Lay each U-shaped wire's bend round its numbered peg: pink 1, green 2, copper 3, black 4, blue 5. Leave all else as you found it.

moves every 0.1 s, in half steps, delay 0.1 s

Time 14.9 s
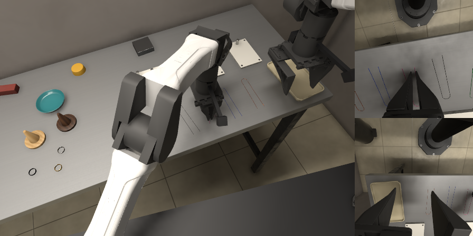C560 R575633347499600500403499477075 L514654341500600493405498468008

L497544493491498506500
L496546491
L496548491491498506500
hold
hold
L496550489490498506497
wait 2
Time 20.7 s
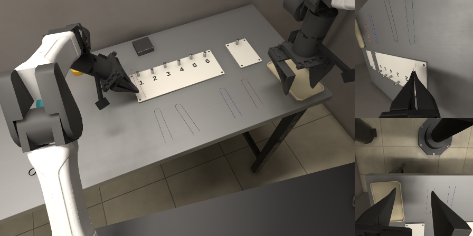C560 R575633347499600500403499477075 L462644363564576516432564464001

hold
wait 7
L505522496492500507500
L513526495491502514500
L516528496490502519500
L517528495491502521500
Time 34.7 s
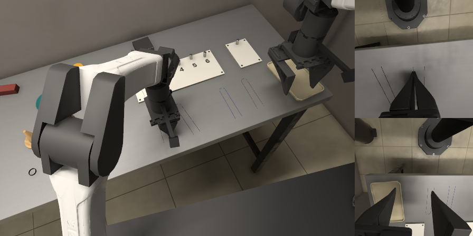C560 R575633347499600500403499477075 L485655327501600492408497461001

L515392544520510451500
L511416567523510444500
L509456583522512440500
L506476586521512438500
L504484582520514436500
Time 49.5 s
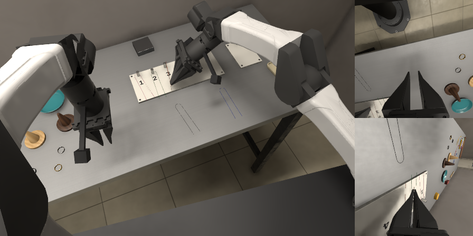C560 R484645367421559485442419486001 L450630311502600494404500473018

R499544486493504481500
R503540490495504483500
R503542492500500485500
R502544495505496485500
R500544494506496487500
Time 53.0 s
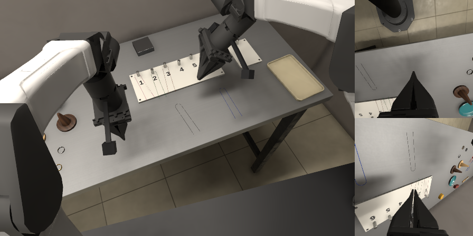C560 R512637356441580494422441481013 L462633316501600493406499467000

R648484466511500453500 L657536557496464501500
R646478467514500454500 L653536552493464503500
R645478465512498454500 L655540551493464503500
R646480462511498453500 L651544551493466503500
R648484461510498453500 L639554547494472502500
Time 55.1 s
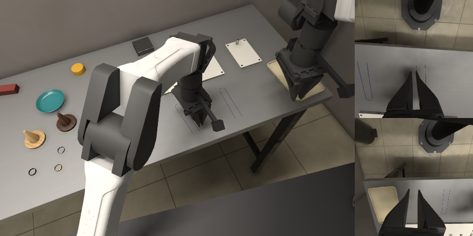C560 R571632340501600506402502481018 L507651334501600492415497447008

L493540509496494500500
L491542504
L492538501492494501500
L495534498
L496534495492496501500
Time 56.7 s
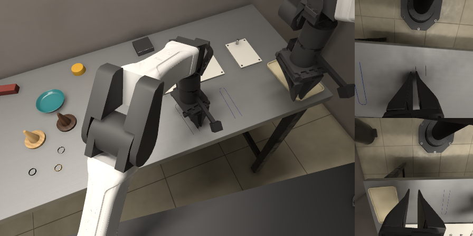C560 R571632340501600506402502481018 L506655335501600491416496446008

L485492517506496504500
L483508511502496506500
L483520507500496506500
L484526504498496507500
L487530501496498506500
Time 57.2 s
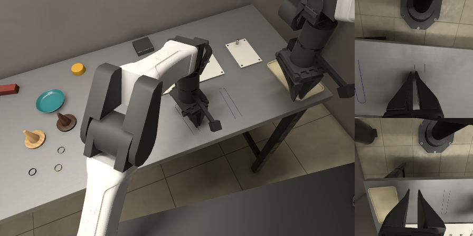C560 R571632340501600506402502481018 L505655336500600492416496445008

L489534498494498507500
L490538495
L490536495
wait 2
L490536495494498507497
hold
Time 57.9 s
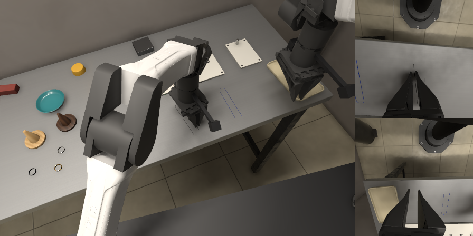C560 R571632340501600506402502481018 L504655336499600492416495445008

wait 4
L496488491497502493500
L503446492503506480500
L511420513514510469500
L517404538524512458500
L518404564536514449500
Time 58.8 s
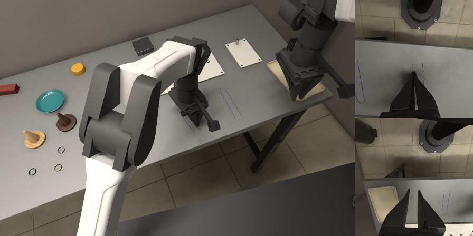C560 R571632340501600506402502481018 L504655335501600491416497446001

L515422576542516443500
L509446574539518440500
L505472567532520440500
L504502561526520440500
L507518557522522440500
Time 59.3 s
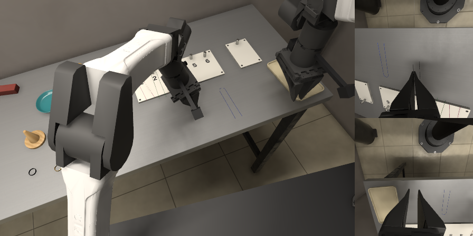C560 R571632340501600506402502481018 L505644345528596507417528452001

L511504567524522441500
L511490577527522442500
L508492576524520441500
L503490578527516442500
L493494580523510450500
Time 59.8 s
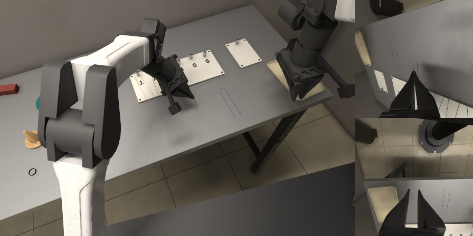C560 R571632340501600506402502481018 L504644354553584513424553462001

L482504580519502460500
L475516579511494472500
L474522570503486481500
L475522557500486489500
L479518545497488493500
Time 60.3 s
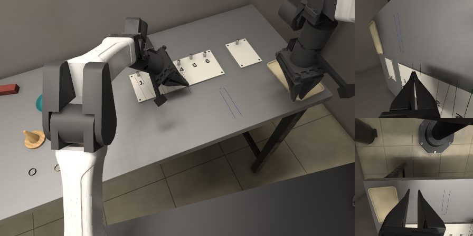C560 R571632340501600506402502481018 L499644368570569521438572469001

L487512533
hold
hold
L499510503
hold
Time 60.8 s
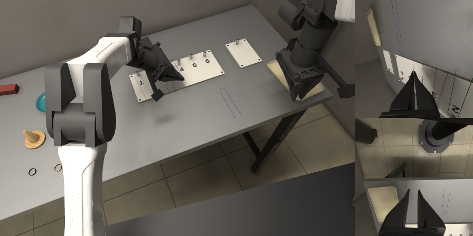C560 R571632340501600506402502481018 L497645374569567525441573467001

hold
hold
hold
hold
hold
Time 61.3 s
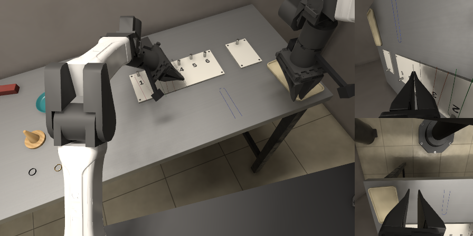C560 R571632340501600506402502481018 L497645374569567525441573467001

hold
hold
hold
hold
hold
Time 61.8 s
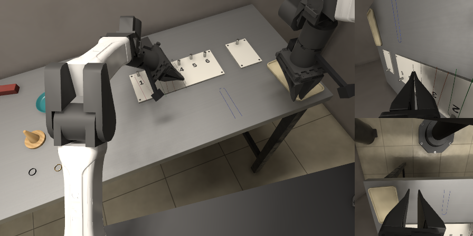C560 R571632340501600505402502481018 L497645374569567525441573467001

hold
hold
hold
hold
hold
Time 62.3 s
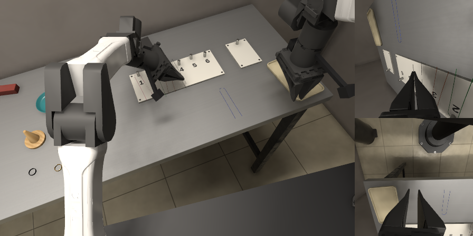C560 R571632340501600505402502481018 L497645374569567525441573467001

hold
hold
hold
hold
hold
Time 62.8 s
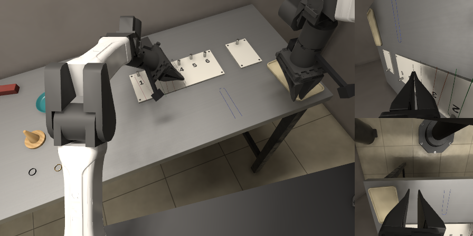C560 R571632340501600505402502481018 L497645374569567525441573467001

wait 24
L521516509498500494500
L539520517500500494500
L546530523501498497500
L543540528501496504500
L543540522500498506500
L535540518
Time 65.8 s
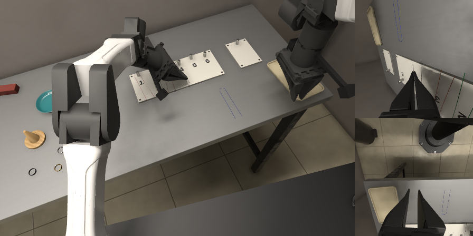C560 R571632340501600505402502481018 L501647375570567525442574466001

L521538511497498510500
L508540503494498511500
L503540501494498513500
L499540498494498513500
L500540496495500515500
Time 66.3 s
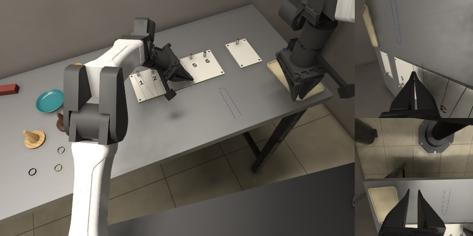C560 R571632340501600505402502481018 L504650377568569525439572467001

L504538494499504513500
L505534496
hold
hold
hold
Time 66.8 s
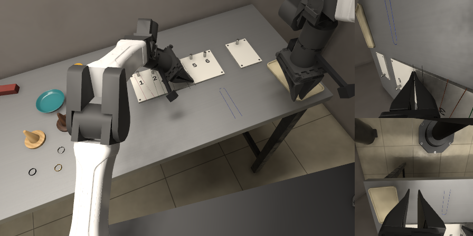C560 R571632340501600505402502481018 L505652377565572524436569467001

hold
L500526496498502505509
hold
hold
hold
hold
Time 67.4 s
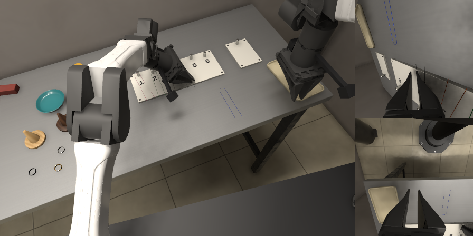C560 R571632340501600505402502481018 L505653377565572525435569468010

hold
R464508506501500504500 L500476504507500502500
R418522515504502509500 L498432507515502500500
R374538519502500510500 L488410492520502496500
R341552521501496508500 L473396470522504496500
R322560522501494508500 L449402436516504507500
R323562520501492508500 L426422411508502520540
R338568520501494508500 L410448396496504529540
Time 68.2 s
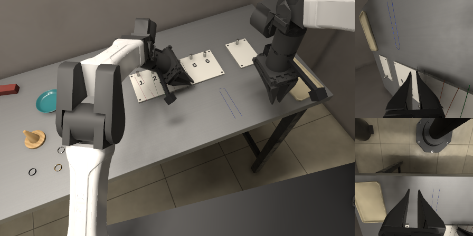C560 R554637341499600505403500476018 L503645372565571526435570470010

R362574522501494508500 L403470383484506536540
R405576516500498504500 L404476385479508540535
R446570506498500501500 L405476389479510540500
R474550504498502501500 L406474391480510542500
L404472392482510541500
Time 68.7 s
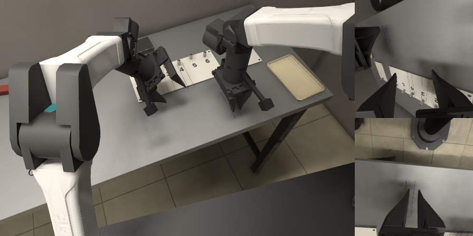C560 R533648343497600505405498469018 L491639357556580522426560469075

L402470392482510541500
L400470393484512541500
R492512501 L400470393484512541500
L399474391482512541500
L401476390483512543500
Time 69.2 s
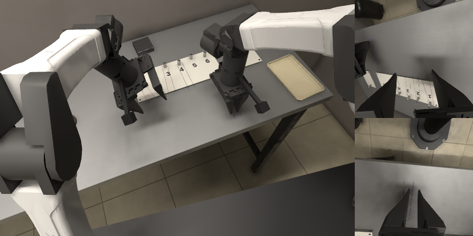C560 R531652343497600504405498469018 L477635341539591512415541467075

L401476390483514543500
R494512500 L402476392483514543500
L403476396484514541500
L409478400485512538500
L417478408486510536500
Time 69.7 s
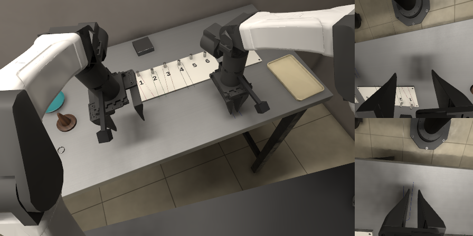C560 R531652343497600505405498469018 L461632324517598501406517469075

L433480423489508528500
L451484442492506523500
L467488459
hold
hold
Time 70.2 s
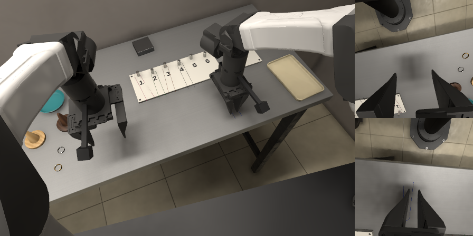C560 R531652343497600505405498469018 L451630312503600495404501472075

hold
L490492487499502503500
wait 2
R495520504498504501491
R498528507497506499500
R498534507
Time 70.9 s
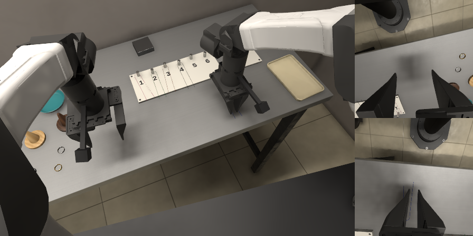C560 R531652343497600505405498469008 L450630312501600494404500473075

R498536507
R498534505496504500500
R500530504497504499500
R499528503495504498500
R501528502
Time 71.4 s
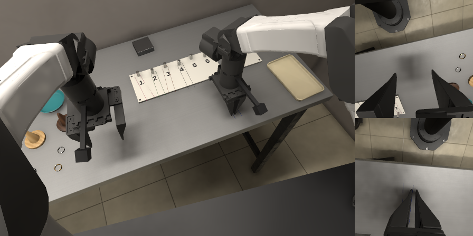C560 R532655343498600504405499470008 L450630311501600494404500473075

R503530501495504498500
R503528501495504498500
hold
hold
R503528501495504498497
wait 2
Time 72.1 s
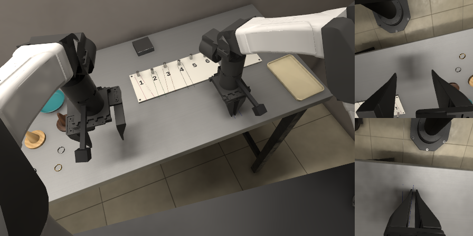C560 R532656343498600503405499470004 L450630311501600494404500473075

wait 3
R501480497496498506500
R499436496493494516500
R488412503492492529500
R474402517490492540500
R456420536490494551500
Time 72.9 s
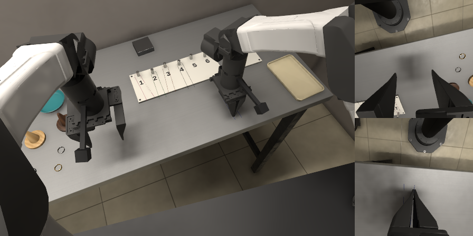C560 R532654342495600498405495469001 L450630311501600494404500473075

R443454552488494558500
R442474550487494559500
R447484545485492560500
R448494544482492559500
R448496544482492559500
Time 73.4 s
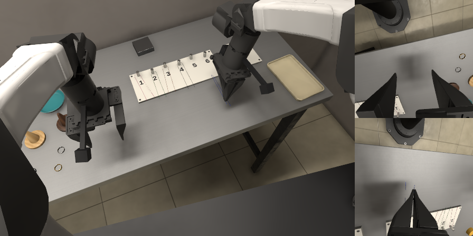C560 R525645350466594493411466470001 L450630311501600494404500473075

R447492546483492560500
R446488549485492562500
R447488546485492562500
R447488546485492562500
R449488546485492562500
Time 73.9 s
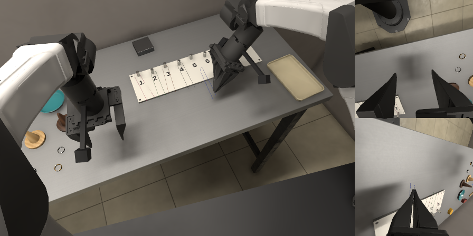C560 R519644358441579484425439474001 L450630311501600494404500473075

R450490548485494560500
R456492547481498555500
R462496551478504547500
R479504556481510533500
R495514560485514517500
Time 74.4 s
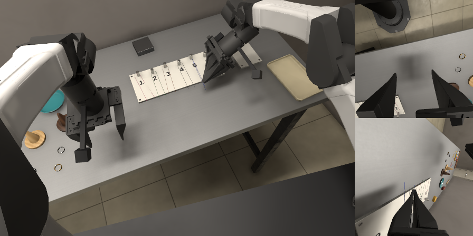C560 R512643366422558478445419479001 L450630311501600494404500473075

R513522560489518500500
R523528560493520488500
R524526551492518486500
R521526543494516485500
hold
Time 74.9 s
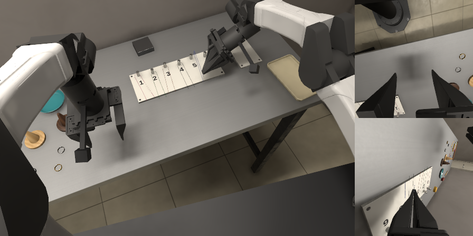C560 R512644376419556484447417484001 L450630311501600494404500473075

R513528516
hold
hold
hold
hold
hold
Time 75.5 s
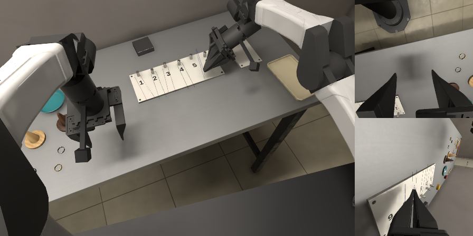C560 R513645378420558485444418486001 L450630311501600494404500473075

hold
R490528497494504491500
R475532491493502488500
R465536488494502485500
R461538489496502484500
R460536486495502483500
R464534484
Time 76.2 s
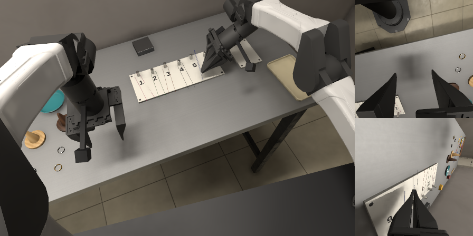C560 R510646378422560486441420485001 L450630311501600494404500473075

R472534489496504484500
R483536494496504484500
R490538497498504484500
R496538500498504484500
R499538496498504484500
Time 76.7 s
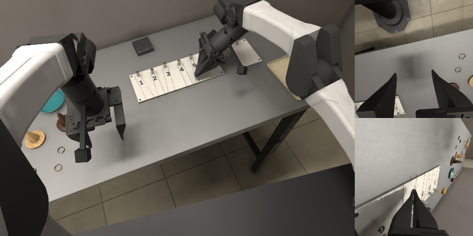C560 R505648376425564486437424484001 L450630311501600494404500473075

R500536494498504484500
R499536492498504484500
R498536490
R498536490497502486500
R497534488497502486500
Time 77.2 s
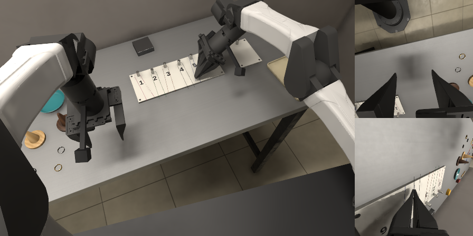C560 R505650377428569489433427483001 L450630311501600494404500473075

hold
hold
R501528491
hold
hold
R501526491493502494509
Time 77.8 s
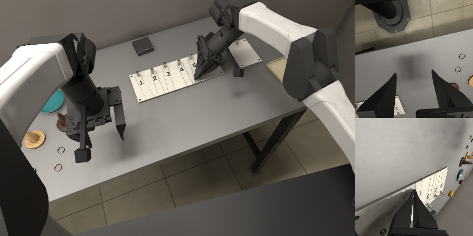C560 R504651376430571489431429483001 L450630311501600494404500473075

hold
hold
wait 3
R496478501504502500500
R498436507514500508500
R517412500521498511500
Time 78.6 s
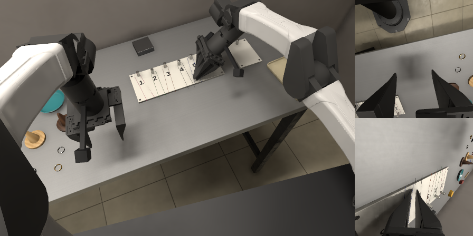C560 R505651376430571489431429483010 L450630311501600494404500473075

R544396487528496511500
R574398475530498499500
R598412466530500484540
R617440459524504469540
R628468448516504457540
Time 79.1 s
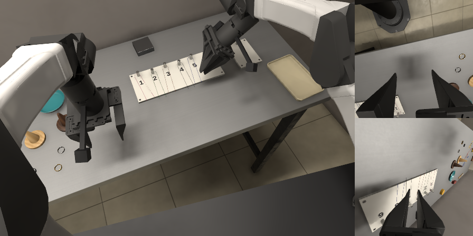C560 R514640369432573492430432480027 L450630311501600494404500473075

R627486446511504453537
R623492447510502449500
R625492447508502450500
R626486449510502449500
R628480448511502451500
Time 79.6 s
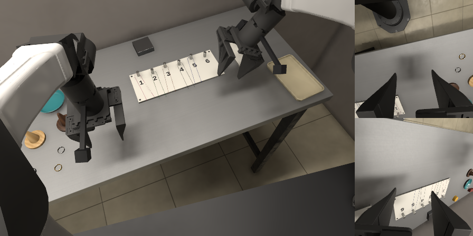C560 R531638360449586497416449479075 L450630311501600494404500473075

R627476446511502451500
R628476443511502451500
R628478443508502450500
R627482442508502450500
R626482442506500450500
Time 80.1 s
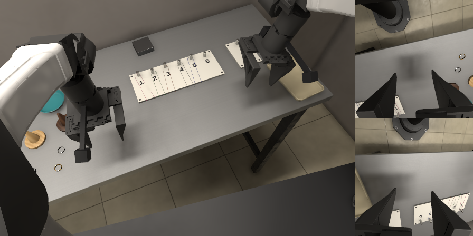C560 R550634352471596502406472479075 L450630311501600494404500473075

R619484443506500455500
R610482446505500457500
R589484454504500466500
R570486464505500474500
R545488478
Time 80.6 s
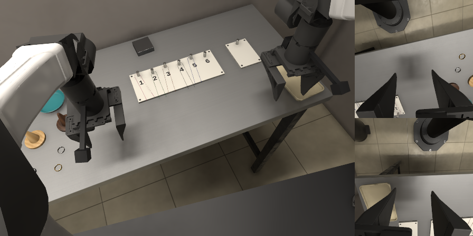C560 R567632343494600505402495480075 L450630311501600494404500473075

R531492486
hold
hold
hold
hold
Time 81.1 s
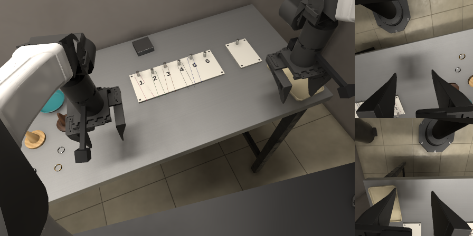C560 R571632341500600507402502480075 L450630311501600494404500473075

hold
hold
hold
hold
hold
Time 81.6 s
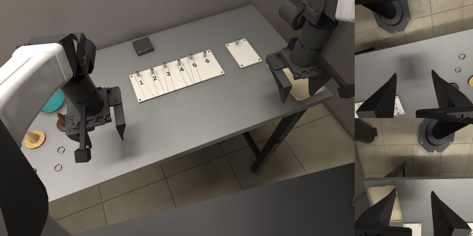C560 R571632341501600507402502480075 L450630311501600494404500473075

hold
hold
hold
hold
hold
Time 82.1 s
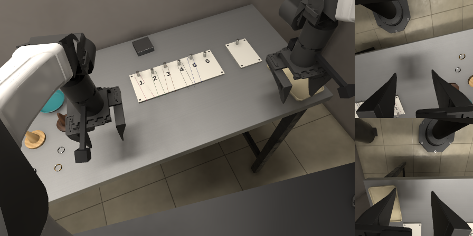C560 R571632341501600507402502480075 L450630311501600494404500473075

done
